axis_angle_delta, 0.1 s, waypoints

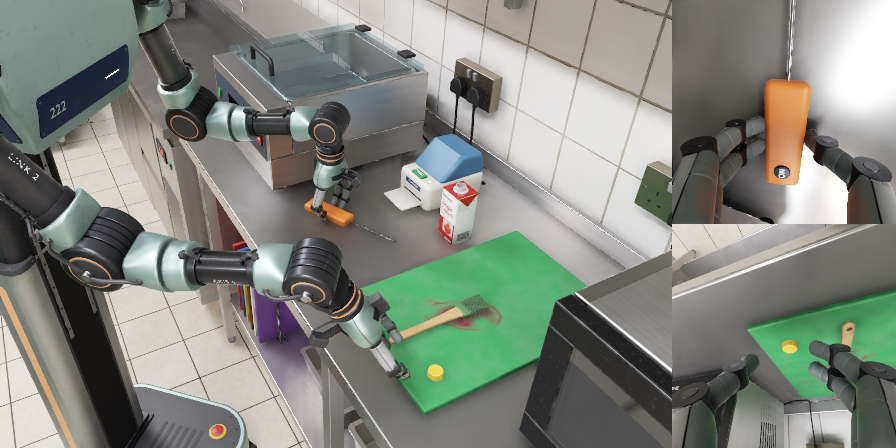R 661 -95 970, 46 26 -85, -50 87 -1, 49, tips 0 -33 146, 12 32 147, -12 32 147. L 412 346 902, -5 12 -99, -35 -93 -10, 36, tips 0 27 146, 12 -26 148, -12 -26 147. Camera 769 -733 1706, -24 76 -60, 95 30 -1

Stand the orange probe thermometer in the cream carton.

right position: 0.1 0.0 0.0; gripper: 4.9; thumb: 0.0 0.0 0.0; index: 0.0 0.0 0.0; middle: 0.0 0.0 0.0
left position: 0.0 0.0 0.7; rotation: -0.07 -0.57 0.82 0.7; gripper: 1.9; thumb: 0.0 -2.7 -1.1; index: 0.0 2.1 -0.8; middle: 0.0 2.0 -0.7
